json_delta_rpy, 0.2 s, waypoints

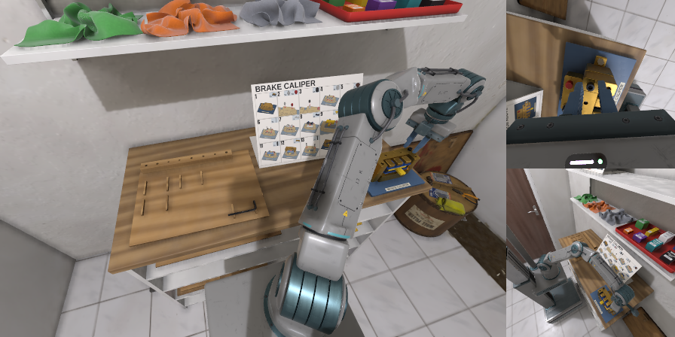R 376 -545 113, 2 1 -100, -95 -32 -2, 22. Base. Head -15 49. Camera 0 130 611, 64 -17 -75, -26 -96 0

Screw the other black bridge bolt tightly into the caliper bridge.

{"arm": {"position": {"x": 0.1, "y": -0.1, "z": 0.9}, "rotation": {"roll": -0.4, "pitch": 0.2, "yaw": 28.0}}, "base": {"forward": 0.1, "left": 0.1, "turn_left": 0.0}, "head": {"pan": 0.1, "tilt": 0.0}}
